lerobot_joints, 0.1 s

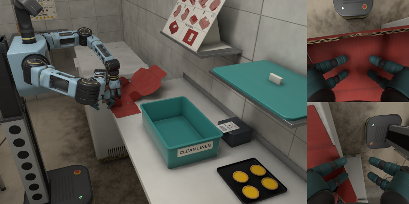R joints 79 50 -98 125 79 -70 -100, 356 -99 869, -3 20 -98, -100 6 4, 41, tips 19 -28 113, 19 29 113, -19 29 113, -19 -29 113. L joints 92 16 -113 89 -87 68 159, 456 26 849, 0 1 -100, 6 100 1, 41, tips 19 29 113, 19 -28 113, -19 -28 113, -19 29 113. Torso joints 696. Base. Camera 210 -1389 1602, 29 83 -48, 94 -34 -1
{"right_j1.pos": 79.2, "right_j2.pos": 49.5, "right_j3.pos": -98.3, "right_j4.pos": 124.5, "right_j5.pos": 79.0, "right_j6.pos": -69.7, "right_j7.pos": -100.5, "right_grip.pos": 37, "right_thumb_x.pos": 18.6, "right_thumb_y.pos": -28.5, "right_thumb_z.pos": 112.7, "right_index_x.pos": 18.6, "right_index_y.pos": 28.8, "right_index_z.pos": 112.9, "right_middle_x.pos": -18.6, "right_middle_y.pos": 28.5, "right_middle_z.pos": 112.7, "right_ring_x.pos": -18.6, "right_ring_y.pos": -28.7, "right_ring_z.pos": 112.9, "left_j1.pos": 92.5, "left_j2.pos": 15.9, "left_j3.pos": -113.2, "left_j4.pos": 89.2, "left_j5.pos": -87.4, "left_j6.pos": 67.6, "left_j7.pos": 158.8, "left_grip.pos": 36, "left_thumb_x.pos": 18.6, "left_thumb_y.pos": 28.9, "left_thumb_z.pos": 113.0, "left_index_x.pos": 18.6, "left_index_y.pos": -27.8, "left_index_z.pos": 112.7, "left_middle_x.pos": -18.6, "left_middle_y.pos": -28.5, "left_middle_z.pos": 112.7, "left_ring_x.pos": -18.6, "left_ring_y.pos": 28.7, "left_ring_z.pos": 112.8, "t1.pos": 696.2, "forward.pos": 0.0, "left.pos": 0.0, "turn_left.pos": 0.0}

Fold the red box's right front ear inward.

{"right_j1.pos": 79.6, "right_j2.pos": 42.2, "right_j3.pos": -99.1, "right_j4.pos": 122.5, "right_j5.pos": 79.2, "right_j6.pos": -74.4, "right_j7.pos": -95.3, "right_grip.pos": 36, "right_thumb_x.pos": 18.6, "right_thumb_y.pos": -28.8, "right_thumb_z.pos": 112.4, "right_index_x.pos": 18.6, "right_index_y.pos": 28.8, "right_index_z.pos": 112.9, "right_middle_x.pos": -18.6, "right_middle_y.pos": 28.8, "right_middle_z.pos": 112.8, "right_ring_x.pos": -18.6, "right_ring_y.pos": -29.8, "right_ring_z.pos": 113.4, "left_j1.pos": 92.3, "left_j2.pos": 15.8, "left_j3.pos": -113.4, "left_j4.pos": 89.2, "left_j5.pos": -87.6, "left_j6.pos": 67.3, "left_j7.pos": 158.9, "left_grip.pos": 38, "left_thumb_x.pos": 18.6, "left_thumb_y.pos": 30.4, "left_thumb_z.pos": 113.0, "left_index_x.pos": 18.6, "left_index_y.pos": -30.4, "left_index_z.pos": 113.8, "left_middle_x.pos": -18.6, "left_middle_y.pos": -29.1, "left_middle_z.pos": 113.4, "left_ring_x.pos": -18.6, "left_ring_y.pos": 29.5, "left_ring_z.pos": 113.0, "t1.pos": 695.8, "forward.pos": 0.1, "left.pos": 0.1, "turn_left.pos": 0.0}
